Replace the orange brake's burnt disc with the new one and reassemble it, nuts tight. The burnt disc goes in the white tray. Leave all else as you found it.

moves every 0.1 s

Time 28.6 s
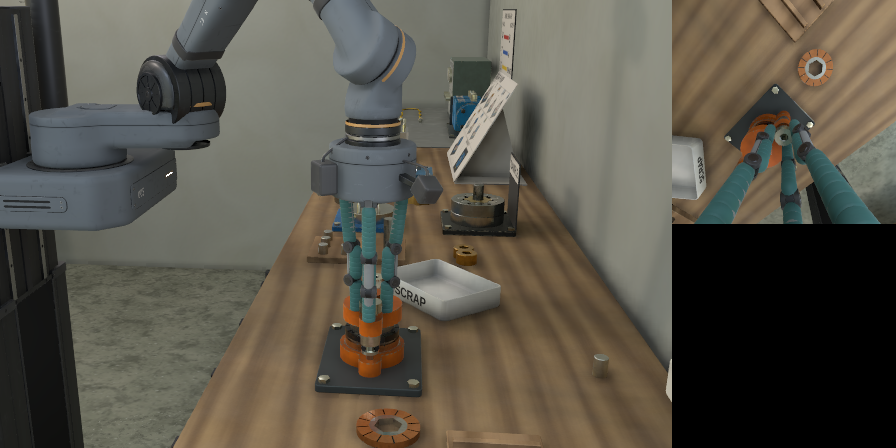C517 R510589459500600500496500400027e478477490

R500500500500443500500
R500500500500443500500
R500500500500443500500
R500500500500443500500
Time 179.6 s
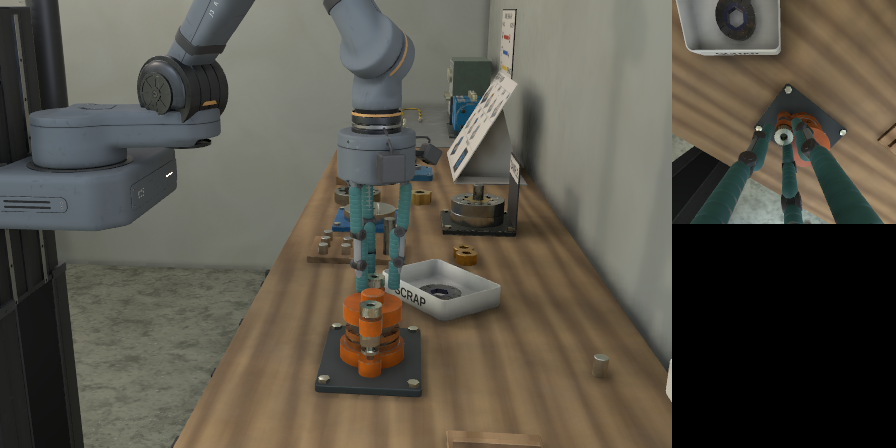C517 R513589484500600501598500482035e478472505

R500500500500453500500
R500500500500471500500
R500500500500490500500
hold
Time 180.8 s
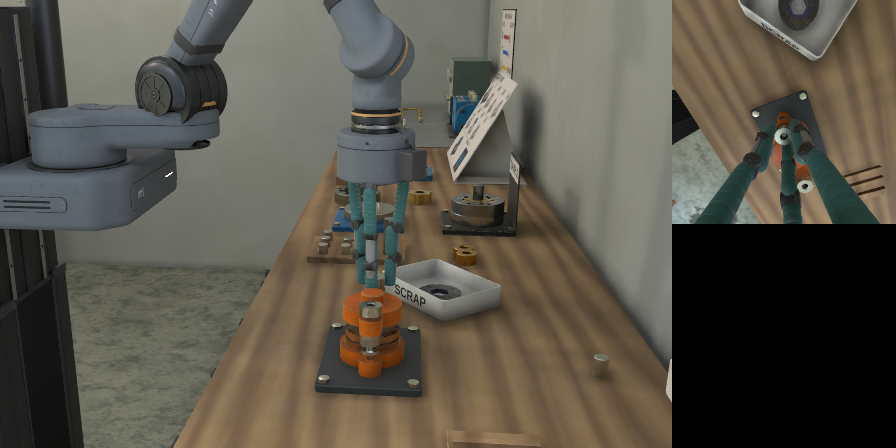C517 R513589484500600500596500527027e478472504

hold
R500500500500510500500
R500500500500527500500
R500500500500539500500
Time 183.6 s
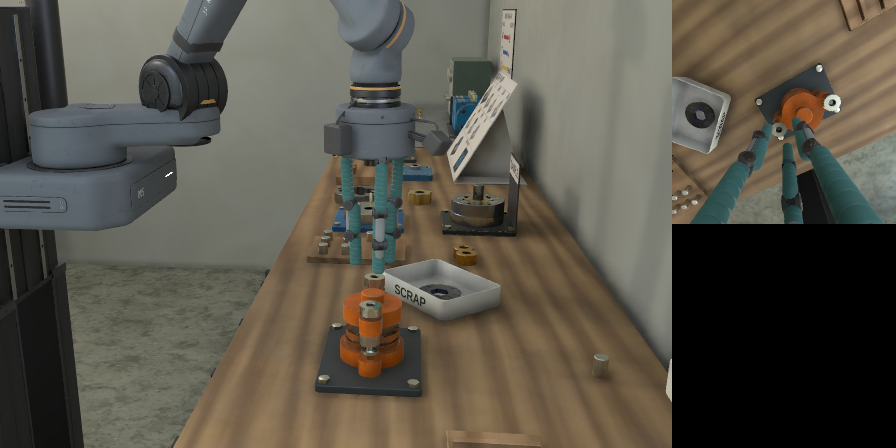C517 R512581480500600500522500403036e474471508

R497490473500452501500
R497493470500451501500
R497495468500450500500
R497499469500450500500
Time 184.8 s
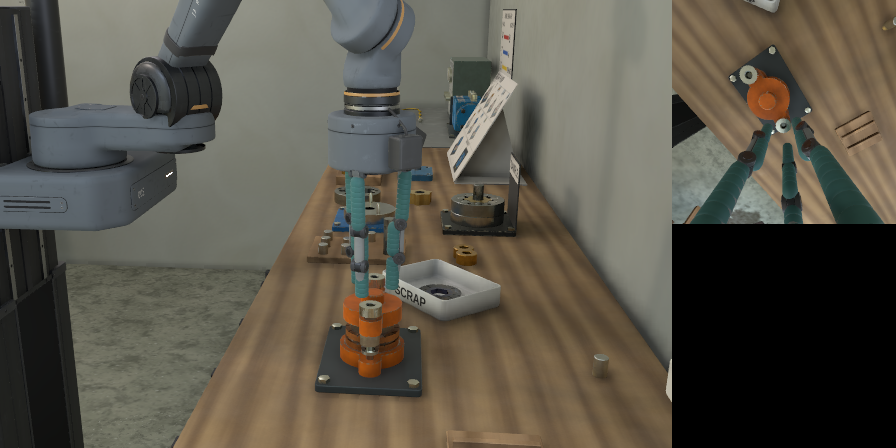C517 R510581459500600500600500507036e474472490

R500510501501501500500
R500518502
R500520501
R500518501
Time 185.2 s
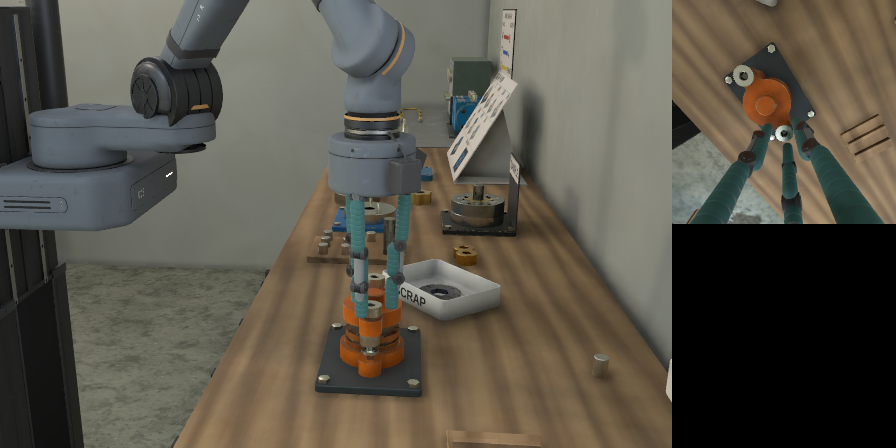C517 R510588459500600501600500506036e476474488

R500510501
hold
hold
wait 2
R500500500500500501464
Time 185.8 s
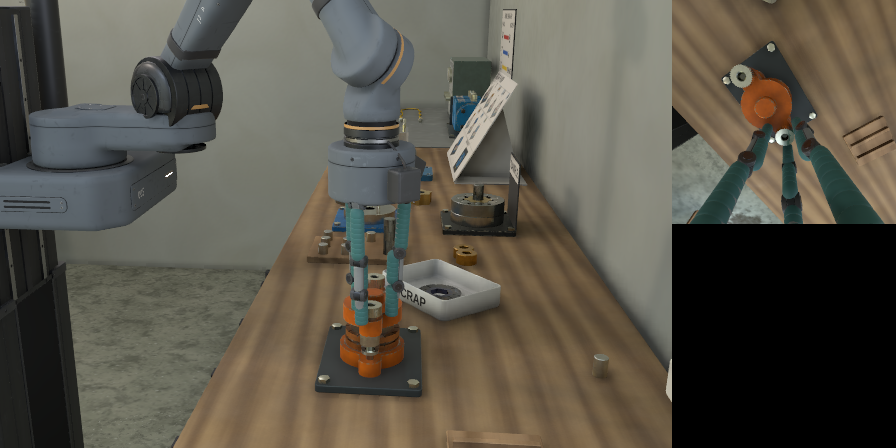C517 R510590460500600501600500506036e477475487

hold
hold
hold
R500500500
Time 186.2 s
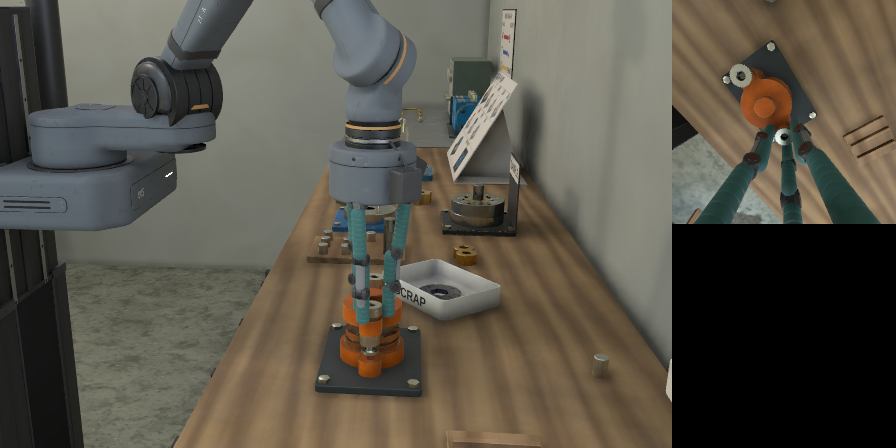C517 R510590459499600500600501506028e477476487

hold
hold
hold
R500500501500510500500
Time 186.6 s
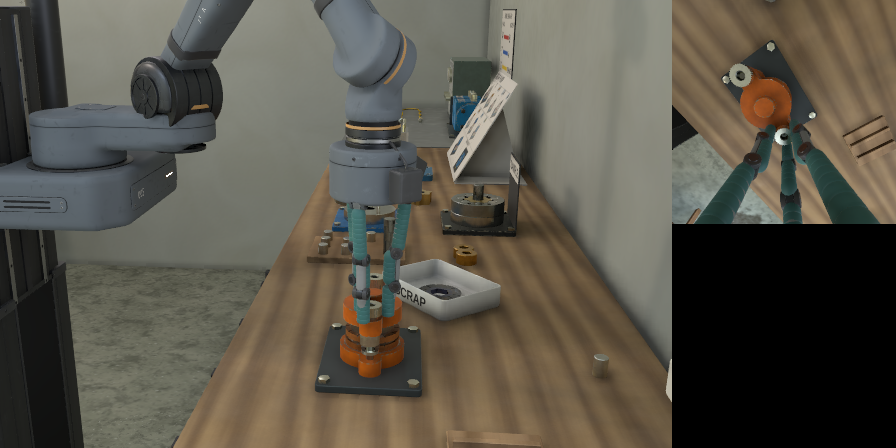C517 R510590459499600501600501506027e477476487

R500500501500527500500
R500500501500539500500
R500500501500543500500
R500500501500543500500
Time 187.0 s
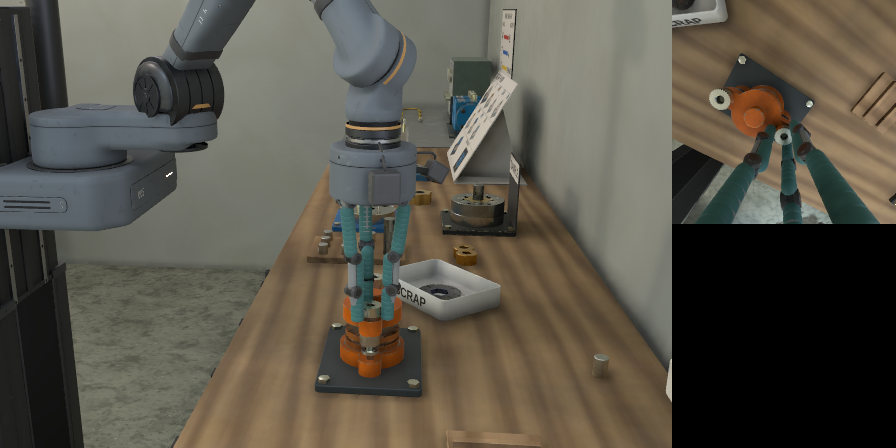C517 R510590459499600501590501457027e478476488

R500500501500543500500
R500500501500543500500
R500500501500544500500
R500500501500544500500
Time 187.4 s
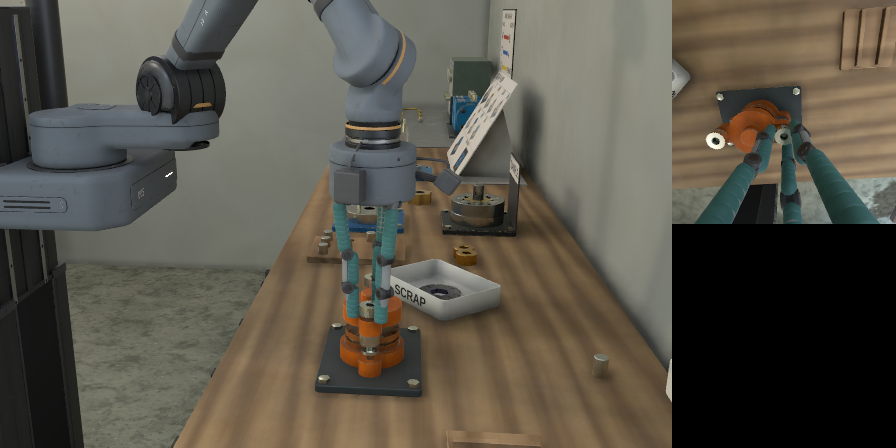C517 R510590459500600501547501412026e478477490

R499500501500544500500
R499500501500544500500
R499500501500544500500
R499500501500535500500
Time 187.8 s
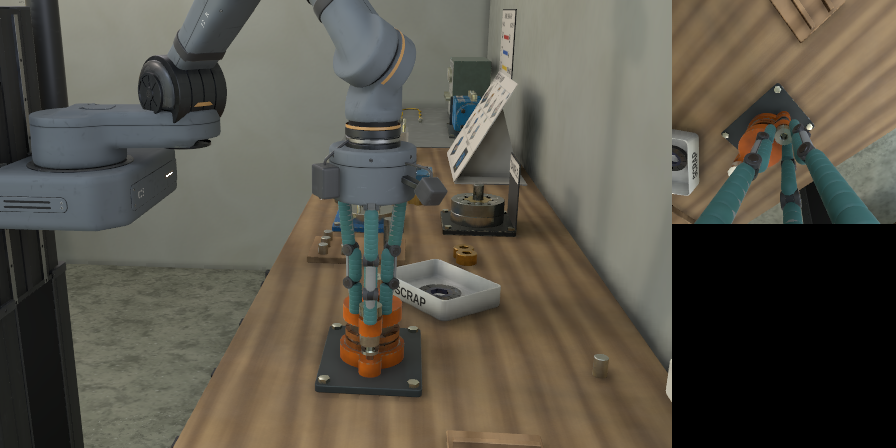C517 R510590459500600500485500401026e478478491

R499500501500519500500
hold
hold
R499500501501502500510
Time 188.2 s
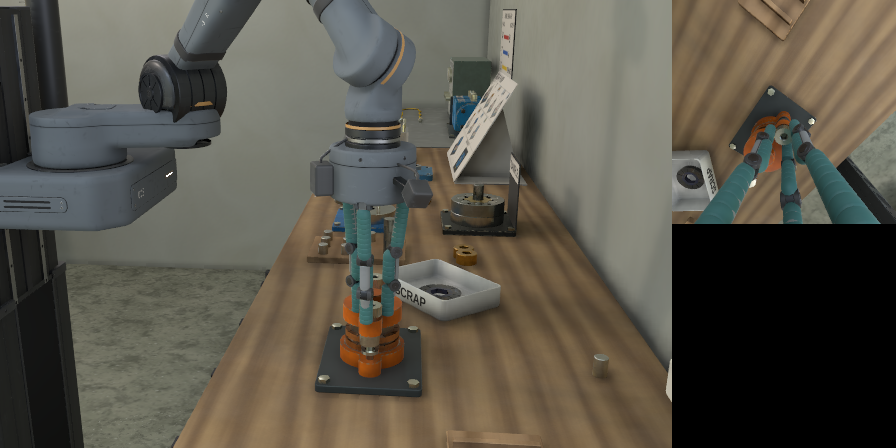C517 R510590459500600500470500405026e478479492

hold
R499500501500501500500
hold
hold
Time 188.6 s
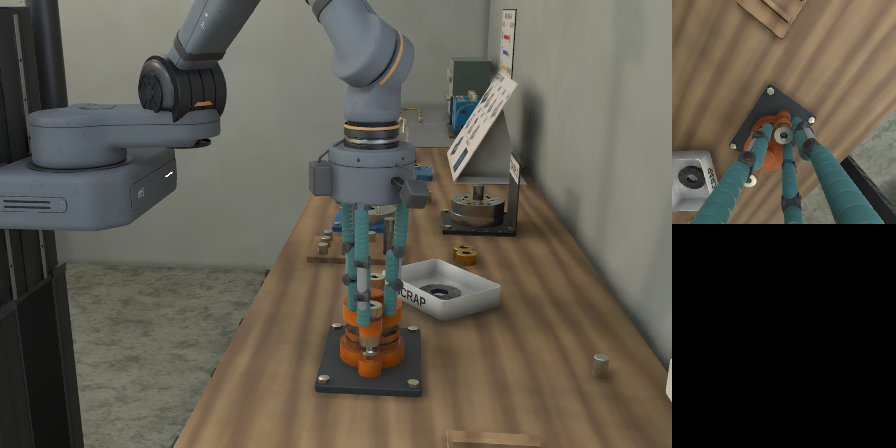C517 R510590460500600501469500405037e478479492

R501500499
hold
hold
hold
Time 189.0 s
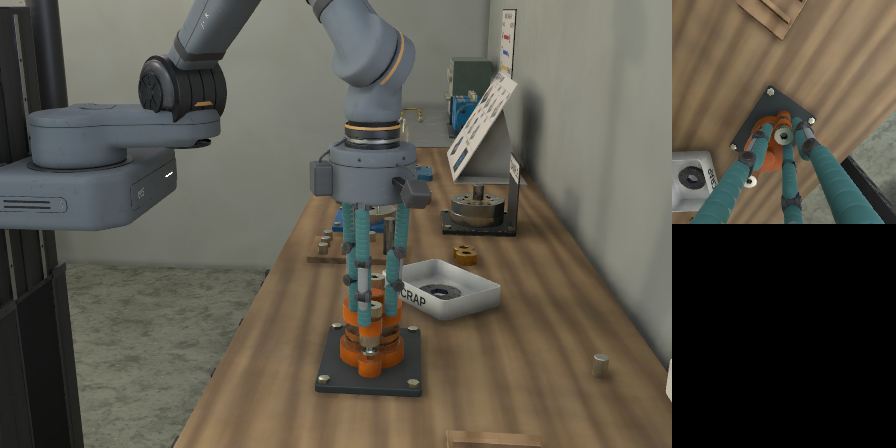C517 R510590459500600500469500405037e478479492

R500489500
R500478500500497500511
R500474500500484500500
R499475500500472500522
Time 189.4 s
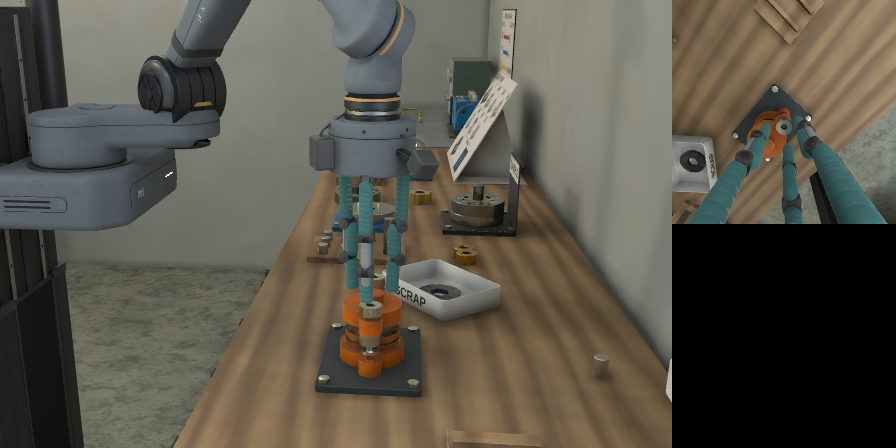C517 R510581460500600500485500401045e475475494

R500475500500466500500
R500475500500465501521
R500475500500465501500
R500475500501465500514
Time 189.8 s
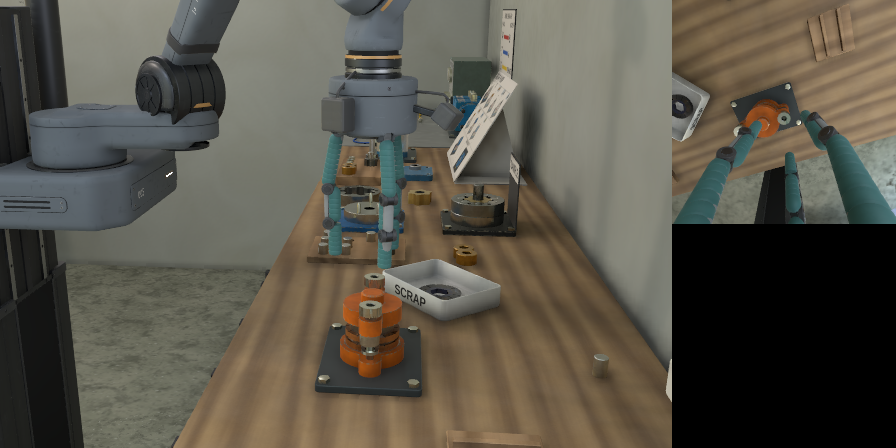C517 R510569460500600500538500408071e472470496

R500477500501467500500
R500480499500472500500
R500488500500483500500
hold
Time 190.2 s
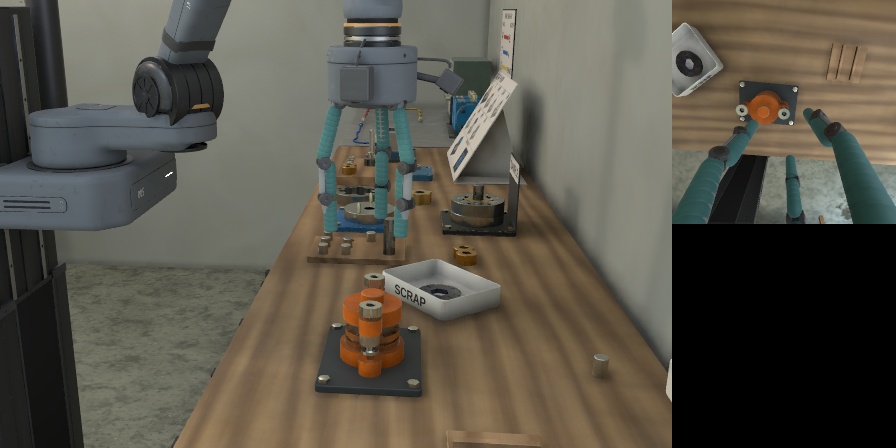C517 R510562460500600500567500426080e468468496

R500500500
hold
hold
hold
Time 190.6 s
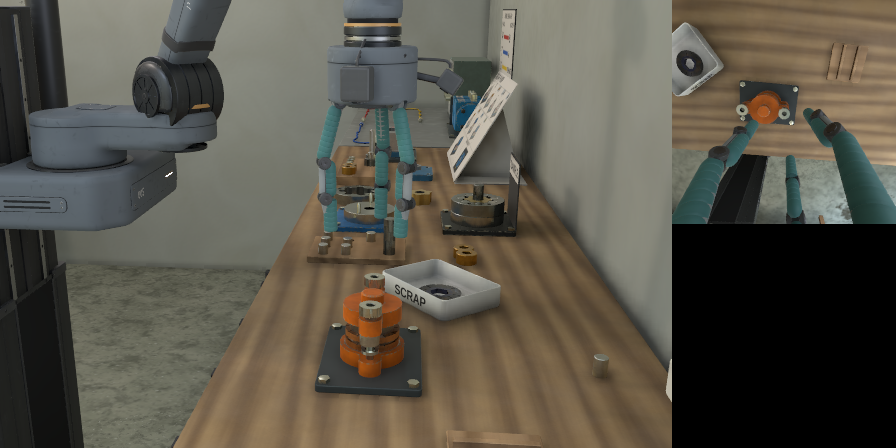C517 R510562460500600500567500425080e469468496

hold
hold
hold
hold
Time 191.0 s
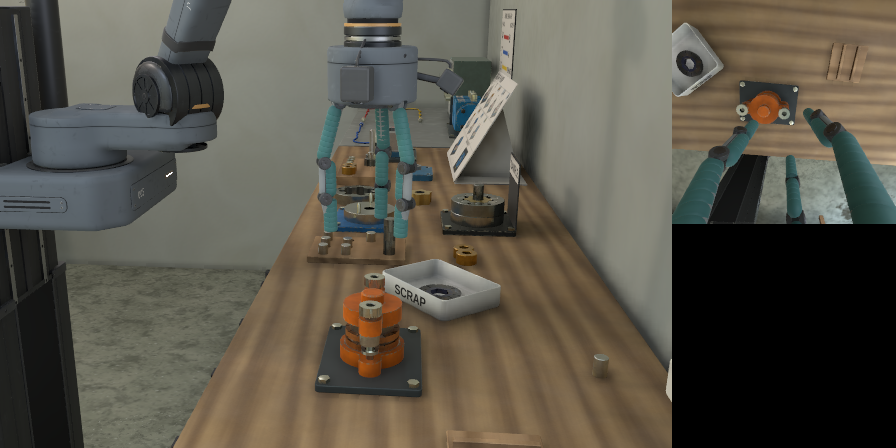C517 R510562459500600500567500425080e469468496

hold
hold
hold
hold
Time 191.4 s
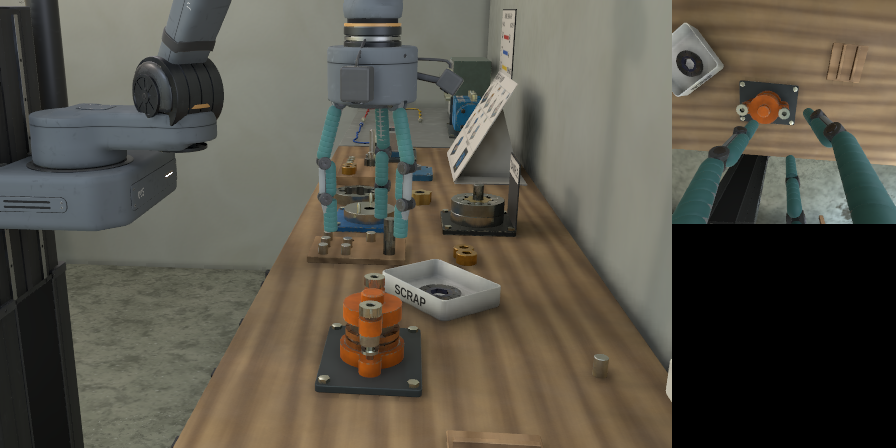C517 R510562460500600500567500425080e469468496

done
